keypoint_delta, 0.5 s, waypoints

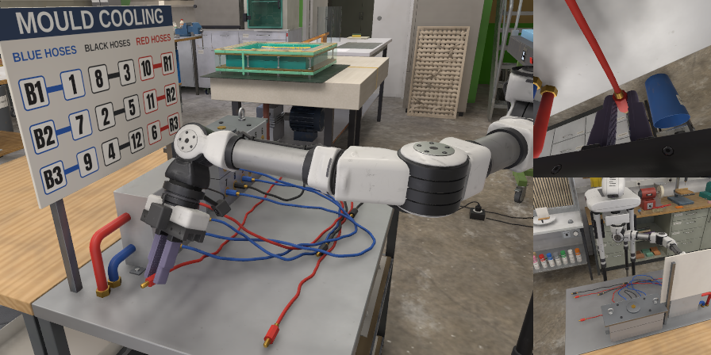R -188 409 577, -32 86 -40, 77 -1 -64, 14. Base. Camera 489, -1 38 92, 100 2 0

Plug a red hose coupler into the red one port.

R535421501483502556442502562 B500500500
